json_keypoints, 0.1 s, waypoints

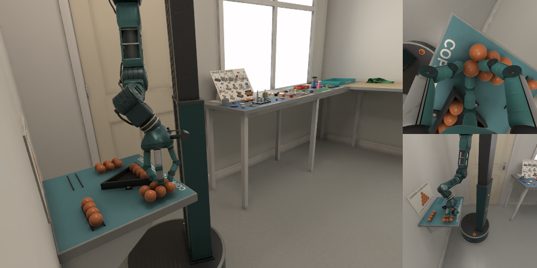R 34 429 34, 0 32 -95, 91 39 13, 23, tips 0 -21 152, 21 12 152, -13 7 152. Base. Camera 42 1058 356, -19 -94 -29, -97 22 -6
{"arm": {"points": [34.5, 391.1, 147.4, 14.4, 421.0, 30.9, 53.9, 438.0, 36.5], "thumb": [0.0, -20.5, 152.1], "index": [21.3, 12.3, 152.3], "middle": [-12.9, 7.5, 151.6]}, "base": [0.0, 0.0, 0.000]}

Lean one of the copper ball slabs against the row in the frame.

{"arm": {"points": [38.5, 393.2, 168.8, 26.1, 419.1, 51.4, 53.3, 427.5, 53.9], "thumb": [0.0, -9.1, 147.7], "index": [5.8, 3.6, 145.2], "middle": [0.2, 0.0, 144.2]}}
